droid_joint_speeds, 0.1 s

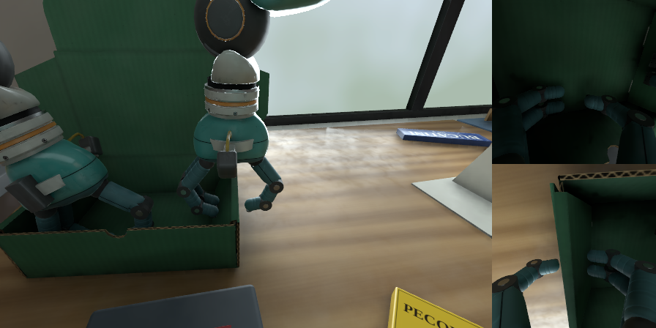R joints 106 33 -108 91 100 -55 -10, 451 -22 25, 0 4 -100, 7 100 4, 36, tips 0 -28 129, 12 25 130, -12 25 131. L joints 79 60 -84 108 -92 53 -33, 419 123 10, -2 -32 -95, -8 -94 32, 26, tips 0 22 129, 12 -21 131, -12 -21 131. Torso joints 469. Base. Head -7 29. Camera 197 -12 246, 86 -11 -49, -13 -99 0

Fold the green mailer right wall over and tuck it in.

[0.00, 0.05, -0.01, 0.06, -0.02, 0.01, 0.01, 0.75, 0.000, 0.000, 0.000, 0.000, 0.000, 0.000, 0.000, -0.018, -0.005, 0.00, 0.00, 0.00, 0.00, 0.00, 0.00, 0.00, 0.76, 0.000, 0.000, 0.000, 0.000, 0.000, 0.000, 0.000, 0.000, 0.000, 0.000, 0.000, 0.000, 0.00, 0.00, 0.00]
